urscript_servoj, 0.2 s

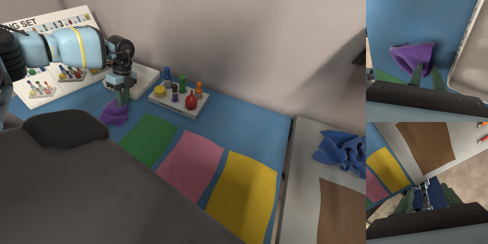R joints 131 64 -73 142 114 -102 89, 314 -250 232, 2 0 -100, -15 -99 0, 70. L joints 118 71 -108 81 -82 90 -75, 427 525 13, -35 -4 -94, 93 9 -35, 24. Torso joints 369. Base. Head 36 52. Camera 188 44 484, 50 36 -79, 59 -81 0
servoj([2.2881, 1.1219, -1.2764, 2.4720, 1.9873, -1.7836, 1.5543]) # right
rq_move(92) # right
servoj([2.0604, 1.2343, -1.8778, 1.4218, -1.4260, 1.5789, -1.3037]) # left
rq_move(199) # left
set_torso([0.369])
set_base([0.000, 0.000, 0.0000])
set_head([0.6287, 0.9078])

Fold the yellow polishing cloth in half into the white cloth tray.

servoj([2.0661, 1.2329, -1.8737, 1.4202, -1.4252, 1.5881, -1.3033]) # left
rq_move(195) # left
set_head([0.6272, 0.9079])
